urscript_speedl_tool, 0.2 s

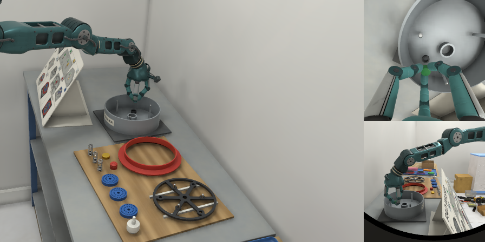R -79 859 1689, -1 100 1, -87 -1 -49, 14, tips 0 -12 150, 14 8 151, -15 9 151. Base. Camera 945, 7 49 87, 99 -13 0

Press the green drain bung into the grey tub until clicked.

speedl(in_tool([-0.002, 0.000, -0.085, 0.00, 0.00, 0.00]), a=5)
rq_move(201)
set_thumb([0.000, 0.000, 0.000])
set_index([0.000, 0.000, 0.000])
set_middle([0.000, 0.000, 0.000])
set_base([0.000, 0.000, 0.00])
